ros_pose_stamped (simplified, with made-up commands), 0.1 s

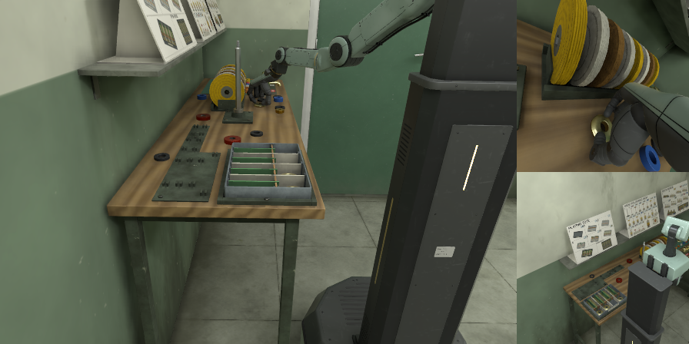R 713 461 3, 2 2 -100, 70 71 3, 21, tips 22 27 129, 23 83 130, 8 53 82, -14 49 73. Base. Camera -880 478 407, 90 -1 -43, 0 -100 2
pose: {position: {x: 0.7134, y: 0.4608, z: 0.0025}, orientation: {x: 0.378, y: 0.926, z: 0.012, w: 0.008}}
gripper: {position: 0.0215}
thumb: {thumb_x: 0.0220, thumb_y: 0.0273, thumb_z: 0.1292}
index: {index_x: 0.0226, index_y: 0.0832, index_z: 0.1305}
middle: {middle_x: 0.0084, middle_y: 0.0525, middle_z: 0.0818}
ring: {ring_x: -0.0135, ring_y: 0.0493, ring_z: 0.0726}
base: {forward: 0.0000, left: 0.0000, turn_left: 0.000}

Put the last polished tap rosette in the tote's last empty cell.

pose: {position: {x: 0.7128, y: 0.4608, z: 0.0037}, orientation: {x: 0.378, y: 0.926, z: 0.012, w: 0.007}}
gripper: {position: 0.0067}
thumb: {thumb_x: 0.0226, thumb_y: 0.0368, thumb_z: 0.1257}
index: {index_x: 0.0242, index_y: 0.0737, index_z: 0.1270}
middle: {middle_x: 0.0084, middle_y: 0.0530, middle_z: 0.0803}
ring: {ring_x: -0.0135, ring_y: 0.0498, ring_z: 0.0720}
base: {forward: 0.0000, left: 0.0000, turn_left: 0.001}
